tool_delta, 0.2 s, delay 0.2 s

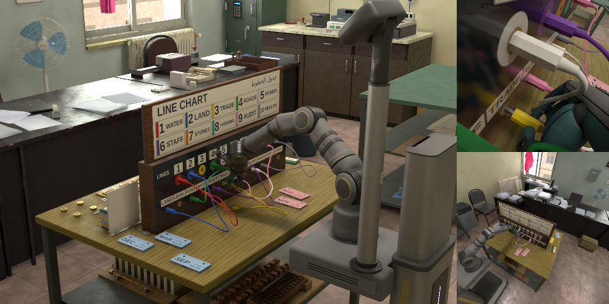R 3 876 2161, -44 89 13, 59 18 79, 2, tips 15 29 89, 15 49 92, 5 38 53. Base. Camera 942, 0 32 95, 100 1 0

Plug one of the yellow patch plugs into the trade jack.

R518499508500508499498t505526481i507474478m500500500 B500500500
